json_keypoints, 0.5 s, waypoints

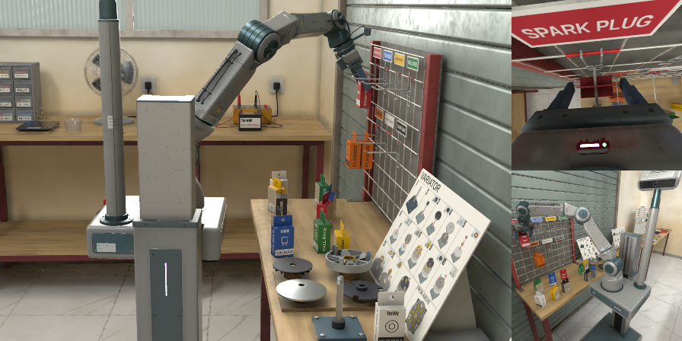R 404 -560 425, 4 -51 -86, -100 -8 0, 86. Base. Camera -1767 -249 674, 97 2 -24, 2 -100 1
{"arm": {"points": [399.0, -498.5, 528.3, 456.8, -555.8, 425.3, 350.8, -564.3, 425.4]}, "base": [0.0, 0.0, 0.000]}

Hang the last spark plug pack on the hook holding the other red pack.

{"arm": {"points": [387.7, -442.6, 524.5, 444.1, -501.6, 421.7, 337.9, -507.4, 421.8]}}
